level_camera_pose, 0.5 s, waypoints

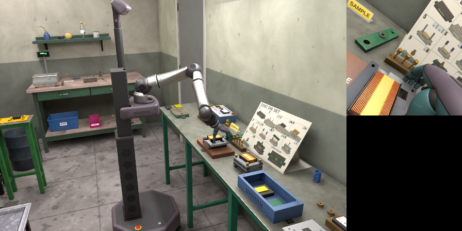R 267 704 1516, -1 100 6, 96 -1 29, 74, tips 15 1 125, 21 90 125, 4 91 125, -12 91 122, -28 88 110. Base. Camera 1625, -1 33 94, 100 4 0
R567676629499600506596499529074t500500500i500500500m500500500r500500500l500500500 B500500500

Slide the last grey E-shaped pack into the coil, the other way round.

R567676629499600505596500529079t500496500i500503500m500503500r500503500l500503499
